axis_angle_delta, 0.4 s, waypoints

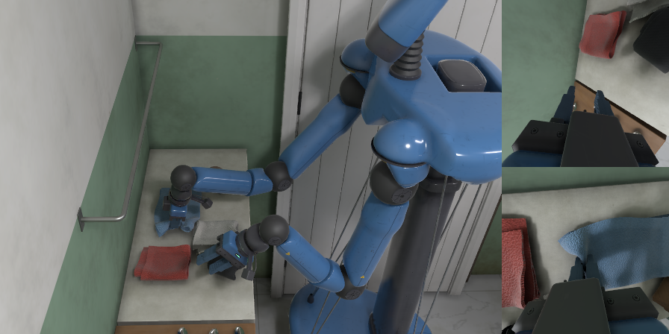R 651 -62 812, 19 -17 -97, 4 -98 18, 9. L 535 227 936, 76 -9 -64, -64 0 -77, 39. Base. Camera 476 1187 2014, -4 -79 -62, -100 4 2

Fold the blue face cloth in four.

right position: -0.1 -0.4 2.5; rotation: 0.97 -0.19 -0.14 4.3; gripper: 0.7
left position: 0.0 0.0 0.0
base: 0.0 0.0 0.0
